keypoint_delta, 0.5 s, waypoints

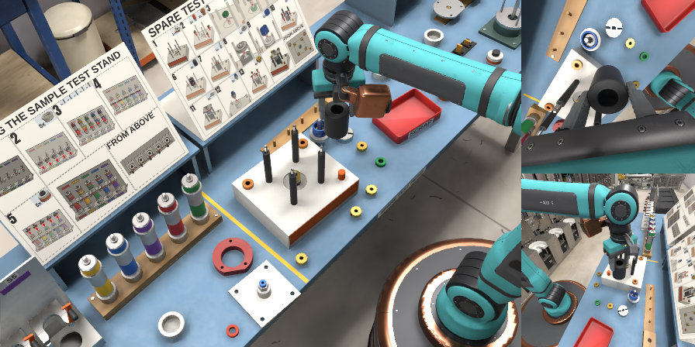R 103 1005 916, 0 100 0, 100 0 5, 58. Camera 1216, -6 80 60, 100 7 0

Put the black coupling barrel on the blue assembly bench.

R526618520512500525486500476
